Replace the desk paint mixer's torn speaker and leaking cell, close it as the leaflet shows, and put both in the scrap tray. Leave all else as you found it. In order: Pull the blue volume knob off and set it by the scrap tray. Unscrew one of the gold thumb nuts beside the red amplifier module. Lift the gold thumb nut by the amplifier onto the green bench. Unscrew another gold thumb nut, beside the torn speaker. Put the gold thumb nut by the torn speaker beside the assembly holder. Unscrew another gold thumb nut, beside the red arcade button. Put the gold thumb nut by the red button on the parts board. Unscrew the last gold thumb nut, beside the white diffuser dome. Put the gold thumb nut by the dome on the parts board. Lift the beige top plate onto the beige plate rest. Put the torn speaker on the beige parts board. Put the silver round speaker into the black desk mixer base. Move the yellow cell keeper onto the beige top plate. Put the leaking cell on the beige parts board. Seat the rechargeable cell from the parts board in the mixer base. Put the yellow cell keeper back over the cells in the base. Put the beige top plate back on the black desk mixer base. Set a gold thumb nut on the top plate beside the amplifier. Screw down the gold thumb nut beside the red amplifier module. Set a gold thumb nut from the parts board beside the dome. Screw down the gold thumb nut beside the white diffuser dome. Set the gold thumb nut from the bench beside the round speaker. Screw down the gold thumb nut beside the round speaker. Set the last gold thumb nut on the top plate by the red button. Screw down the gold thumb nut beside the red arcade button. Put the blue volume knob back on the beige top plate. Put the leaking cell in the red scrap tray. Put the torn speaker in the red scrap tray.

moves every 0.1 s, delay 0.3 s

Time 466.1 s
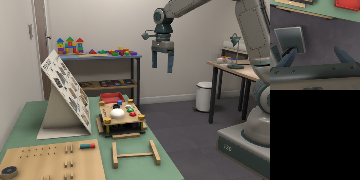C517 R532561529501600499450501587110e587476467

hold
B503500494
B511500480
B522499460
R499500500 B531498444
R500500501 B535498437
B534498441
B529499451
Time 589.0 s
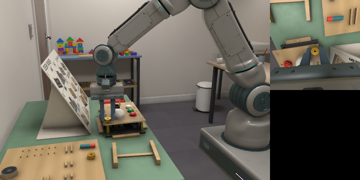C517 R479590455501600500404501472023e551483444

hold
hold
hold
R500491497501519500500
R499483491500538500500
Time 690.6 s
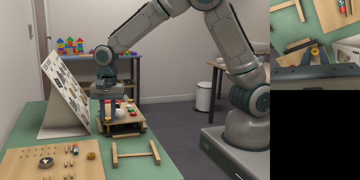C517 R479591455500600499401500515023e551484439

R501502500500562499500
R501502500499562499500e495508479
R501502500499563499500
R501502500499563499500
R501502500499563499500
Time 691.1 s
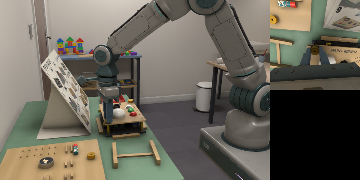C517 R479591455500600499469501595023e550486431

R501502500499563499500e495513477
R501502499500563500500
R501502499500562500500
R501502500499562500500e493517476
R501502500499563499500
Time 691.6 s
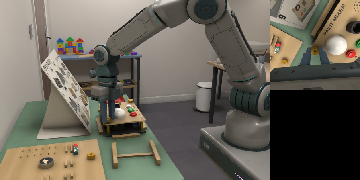C517 R479591456500600499572501569023e548491420

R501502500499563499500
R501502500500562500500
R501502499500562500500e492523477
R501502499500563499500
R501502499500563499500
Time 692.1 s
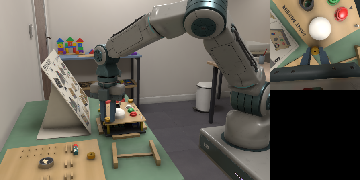C517 R479591456500600499594500466023e545499408

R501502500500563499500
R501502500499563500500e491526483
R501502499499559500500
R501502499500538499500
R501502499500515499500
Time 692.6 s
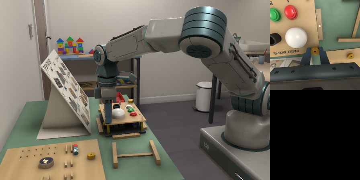C517 R479591456500600500510500401023e541510398

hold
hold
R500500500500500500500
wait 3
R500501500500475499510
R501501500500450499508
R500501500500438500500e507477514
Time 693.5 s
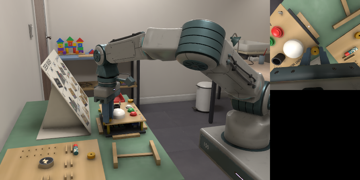C517 R479591456500600500466500406023e539517394

R500500500500438501500
R500500500500437500500
R500499501500437500500e507479519
R500499501500437500500
R500499500500438501500
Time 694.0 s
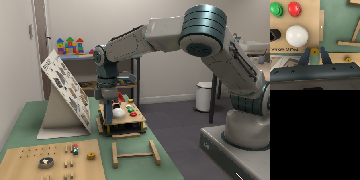C517 R479592455500600500542500409031e542508399

R500499500500438501500e507480521
R500499500500438500500
R500500500501437500500
R500499501500438500500
R500499501500438500500e505487522
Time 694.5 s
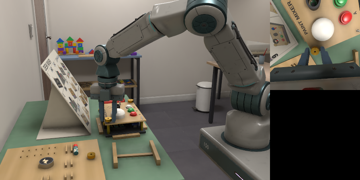C517 R479591456500600499600500499031e545497410

R499499500500438501500
R500500500500437501500
R501499501501437500500e504491520
R500499500501438500500
R499499499500438500500
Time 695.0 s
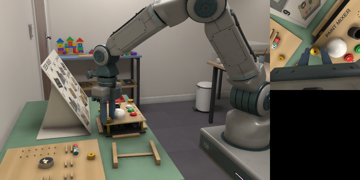C517 R479591455500600499544501590031e548489422

R500500501500438500500e503495517
R500500501500438500500
R500500499500438500500
R500499500500437501500
R500500501500437501500
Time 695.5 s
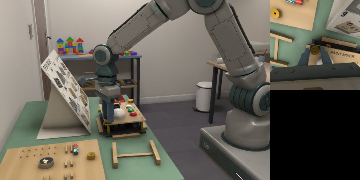C517 R479591456501600499438501579031e549485433

R500499500501446500469
R500499500500488500500e500499499
R500500500500533500500
R500500499500557500500
R500500499500563500500
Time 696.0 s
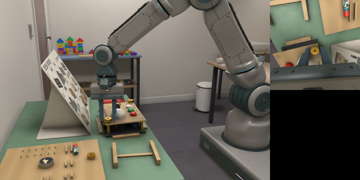C517 R479591456501600500402501482024e551483442

R500500499499563500500
R499500500499563500500e497506481
R499500500499563500500
R499500500500562500500
R500500500499562500500
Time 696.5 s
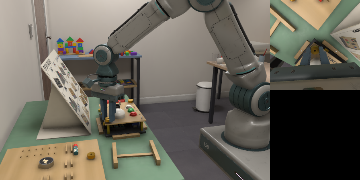C517 R479591456501600500416501554023e550485435

R500500500499563500500e496509479
R500500500499563499500
R500500500499562499500
R500500501499562500500e495513477
R501500501500563500500
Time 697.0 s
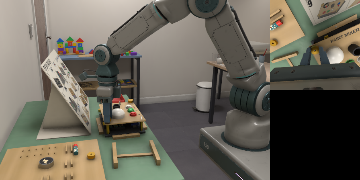C517 R479591455500600499523501597023e549488424

R501500501500563500500
R501500501500563500500
R501500501500562500500e493519476
R500500501500562499500
R500500501500563499500
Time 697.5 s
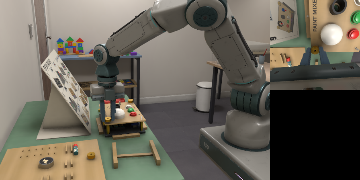C517 R479591455500600499595500532023e546495413

R501500501500563500500e493523480
R501500501500562500500
R501500501500562499500
R501500500500563499500e491525483
R501500500500559499500
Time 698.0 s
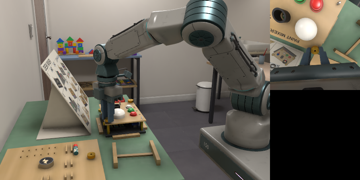C517 R478591455500600499570500428023e543505401

R501500500500538499500
hold
hold
R501500500500500500500
hold
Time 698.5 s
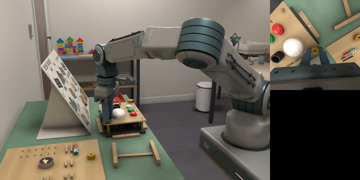C517 R478591456500600500468500405023e539516394

hold
R501500500500475500510e502493505
R501500500500450500508
R501500500500438500500
R500499500500437500500e507477516
R500500500500437500500
R500500500500437500500
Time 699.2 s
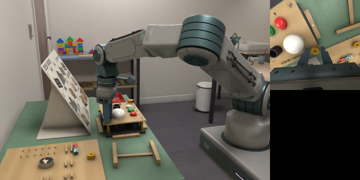C517 R479591456500600500499500400031e540513396

R500500500500438500500e508479520
R500499501500438501500
R499500500500437501500
R500499501500437500500e506482521
R500500500501438500500
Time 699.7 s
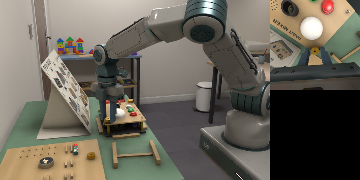C517 R479591456500600499590499456031e544501406

R500500499501438500500
R500499501500438500500
R500499501500438500500e504489522
R500500500500438500500
R500500499500437501500
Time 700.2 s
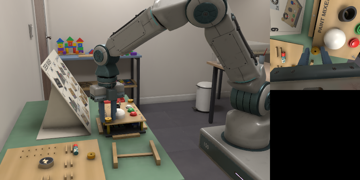C517 R479591455500600499579500562031e547492417

R500500501500437501500
R500500501500438500500e503494517
R500500500501438500500
R500500500501438500500
R500499501500438500500
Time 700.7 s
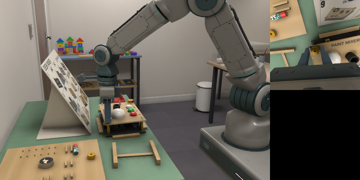C517 R479591456500600499478501598031e549486429

R500499500500438500500
R500500500500437500500e502496513
R500500500500445501469
R500500500500487500500
R500500500500533500500
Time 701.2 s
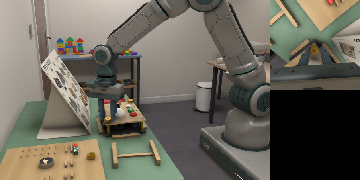C517 R478591456501600499403501523031e550484439

R500500500500558500500
R500500500500563500500
R500500500500563500500e497505480
R499500500500563500500
R499500500500563500500
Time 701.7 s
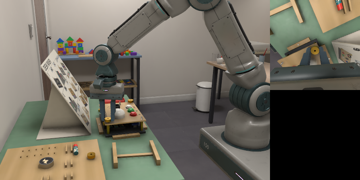C517 R479591456501600499403501522023e550484438

R499500500499562500500
R500500500499562500500e496509480
R500500500499563500500
R500500500499563499500
R500500500499562499500
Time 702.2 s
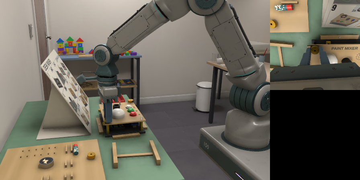C517 R479591456500600499468501595023e549487429

R500500501499562500500e495513477
R501501501500563500500
R501501501500563500500
R501500501500563500500
R501500501500562500500e493520476
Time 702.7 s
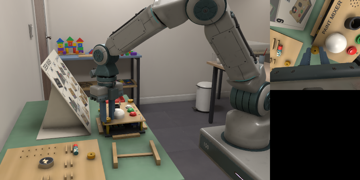C517 R478591455500600499579501562023e547492418

R501500501500562500500
R501500501500562499500
R501500501500563499500
R500501501500563499500e492525480
R500501500500563499500
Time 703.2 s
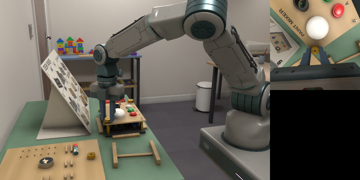C517 R478591455500600499590500456023e544501406

R501500500500562499500
R501500500500558500500e492523485
R501500500500538500500
hold
hold
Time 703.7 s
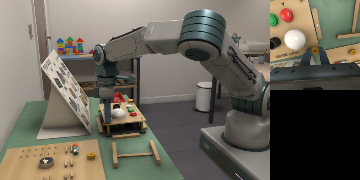C517 R478591456500600500510500400023e540513396

hold
R500500500500475500510
R500500500500450500508
R500500501500438500500e507478515
R500500501501438500500
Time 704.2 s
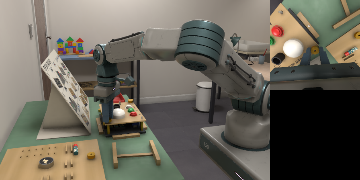C517 R478591456500600500466500406023e539517394

R500500500501438500500
R500499500500438500500e507478519
R500500500500437500500
R500500500500437500500
R500500500500438500500e506481522
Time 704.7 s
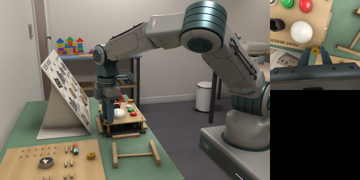C517 R479591456500600500562500421031e542506401

R500499501500438500500
R500500500500437500500
R500499500500437501500e505485522
R500500500500438501500
R500500500500438500500
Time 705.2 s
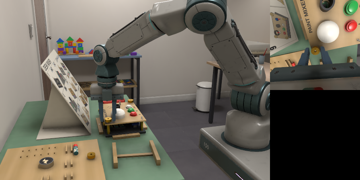C517 R478591455500600499598500521031e546496413

R500500501500438500500
R499499501501438500500e504492519
R500500500501438500500
R500500499500437500500
R500500501500437500500
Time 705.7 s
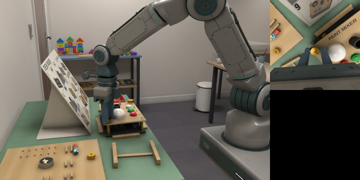C517 R479591456501600499534501594031e548489425

R500499500500438501500e503494516
R500500500500438501500
R500500500500438500500
R500500501501438500500
R500500500501446500469
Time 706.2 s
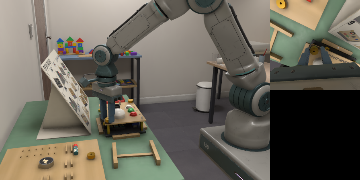C517 R478591456501600499422501563031e549485435

R501500500500487500500
R500500500499533500500e499502489
R500500500500558500500
R500500500500563500500
R499500500500563500500
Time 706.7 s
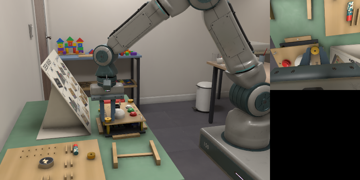C517 R478591456501600500402501483023e550484441

R499500500500563500500
R499500500499563500500e497507480
R500500500499562500500
R500500500500562500500
R500500500500562499500
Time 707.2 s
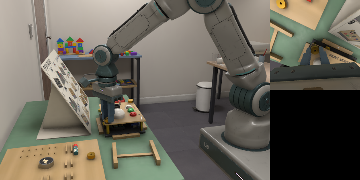C517 R479591456501600500430501571023e549486433

R500500500499563500500e495511478
R500500501499563500500
R500500501500563500500
R501500501500562500500e494514477
R501500501500562500500
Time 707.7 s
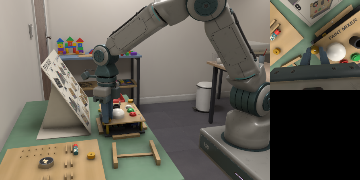C517 R478591455500600499544501590023e548490422

R501500501500563500500
R501500501500563500500e493520477
R500500501500562500500
R500500501500562500500
R500500501500563500500e492523479
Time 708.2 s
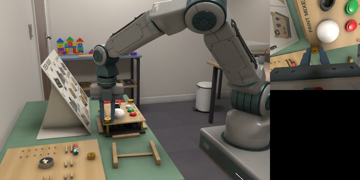C517 R478591455500600499600500499023e545497410

R501500501500563499500
R501500500500562499500
R501500500500562500500e493525484
R501500500500558500500
R500500500500538499500
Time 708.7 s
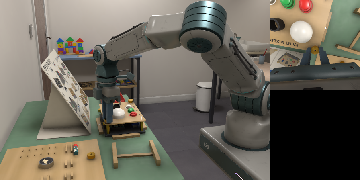C517 R478591456500600500542500409023e541508399

R500500500
R500500500500503500500
hold
hold
R500500500500475500510e502492504
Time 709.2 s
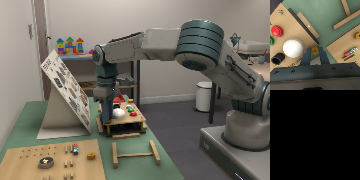C517 R478591456501600500466500406023e539517394

R500500500500450500508
R500500500500438500500
R500500500500437500500e508477516
R500499501500437501500
R500500500500437501500e507479517
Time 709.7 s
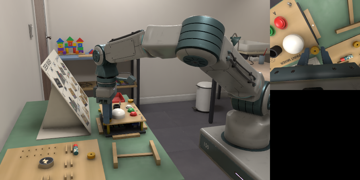C517 R478591456500600500499500400031e540513396

R500499500500438500500
R500500500501438500500
R500500501500437500500
R501499501500437500500e506483522
R499499500500438500500
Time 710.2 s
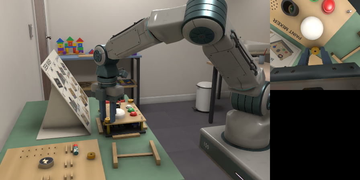C517 R478591455500600499590500456031e543502405

R500500499500438500500
R500500500500438501500
R500500501500438501500e505488521
R500499500500438500500
R500500500501437500500
